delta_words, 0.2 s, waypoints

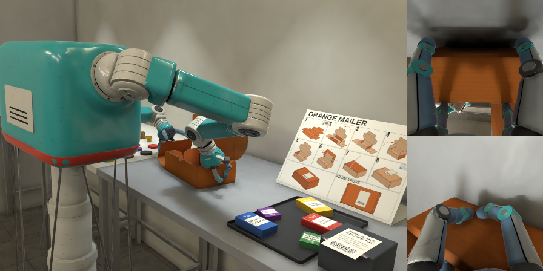R 78 420 1232, 40 87 30, -91 36 18, 12, tips 0 -12 120, 12 0 120, 0 13 120, -11 0 120. L -107 379 1487, 46 50 -74, 41 62 67, 126, tips 0 73 123, 73 0 123, 0 -72 123, -73 0 123. Base. Camera 448, 1 21 98, 100 -4 0

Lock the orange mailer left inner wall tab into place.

R down 1 tipaway 0 close 12t500524481i466500468m500467471r533500468 L right 10 down 7 near 15 tipaway 0t500499501i500500500m500500500r500500500
